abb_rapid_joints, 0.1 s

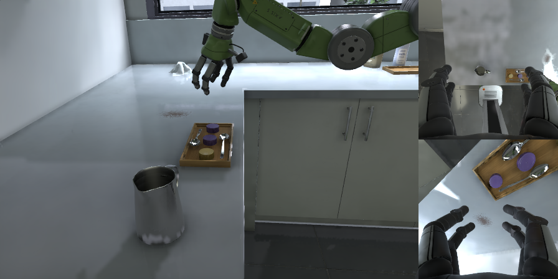R joints 7 -10 64 67 122 129 64, 552 -309 998, 25 -23 -94, 55 84 -6, 61, tips 18 -42 147, 18 35 147, -18 35 147, -18 -35 147. L joints -9 62 68 2 110 159 -150, 648 108 1339, 26 -4 -96, 0 -100 4, 126, tips 18 74 147, 18 -74 147, -18 -74 147, -18 74 147. Torso joints 763. Camera 457 552 1221, 11 -90 -42, -99 -10 -3
T_ROB_R: MoveAbsJ [7.4,-10.3,63.8,66.7,121.6,129.5,64.1], vmax, fine, tool0;
T_ROB_R: g_MoveTo 60.9;
T_ROB_R: Set_thumb [18.4,-42.2,146.8];
T_ROB_R: Set_index [18.4,34.7,146.8];
T_ROB_R: Set_middle [-18.4,34.7,146.8];
T_ROB_R: Set_ring [-18.4,-34.7,146.8];
T_ROB_L: MoveAbsJ [-9.0,62.3,67.7,2.1,110.5,158.8,-150.5], vmax, fine, tool0;
T_ROB_L: g_MoveTo 126.1;
T_ROB_L: Set_thumb [18.4,74.0,146.6];
T_ROB_L: Set_index [18.4,-74.1,146.5];
T_ROB_L: Set_middle [-18.4,-74.1,146.5];
T_ROB_L: Set_ring [-18.4,74.1,146.5];
Set_torso [762.6];

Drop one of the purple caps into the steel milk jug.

T_ROB_R: MoveAbsJ [3.8,-11.1,55.4,72.6,122.4,120.6,80.9], vmax, fine, tool0;
T_ROB_R: g_MoveTo 53.7;
T_ROB_R: Set_thumb [18.4,-36.3,146.7];
T_ROB_R: Set_index [18.4,33.7,146.8];
T_ROB_R: Set_middle [-18.4,33.7,146.8];
T_ROB_R: Set_ring [-18.4,-33.7,146.8];
T_ROB_L: MoveAbsJ [-9.0,64.7,68.1,2.3,110.5,158.6,-150.4], vmax, fine, tool0;
